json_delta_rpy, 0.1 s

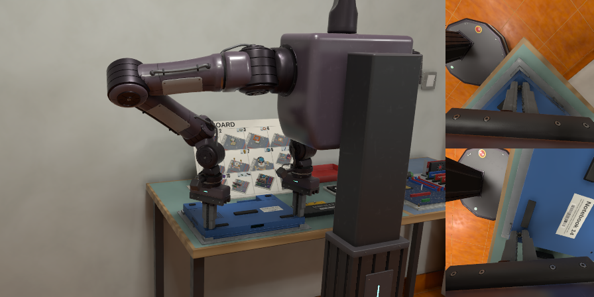R 233 -22 44, 0 0 -100, 93 36 0, 8. L 233 277 44, 0 0 -100, 79 61 0, 7. Base. Camera -906 702 570, 90 -36 -24, -37 -93 2

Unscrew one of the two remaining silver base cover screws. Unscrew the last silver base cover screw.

{"right": {"position": {"x": 0.3, "y": 0.0, "z": 0.0}, "grip": 0.20}, "left": {"grip": 0.20}}
